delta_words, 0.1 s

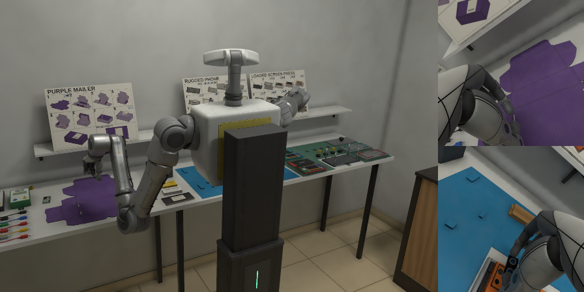R 88 827 1816, 0 100 0, -44 0 90, 16, tips 16 29 122, 18 74 124, 7 48 69, -11 45 62. L -533 741 1513, 0 100 0, 65 0 -76, 4, tips 17 -36 122, 19 -66 124, 7 -47 81, -11 -43 71. Base. Camera 896, 1 35 93, 100 -2 0

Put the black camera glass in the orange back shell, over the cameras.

R right 14 up 4 away 6 tipaway 0 close 15t500504500i501494498m500500500r500501499 L right 0 tipaway 0 open 1t500500500i500500499m500500500r500500500 B500500500
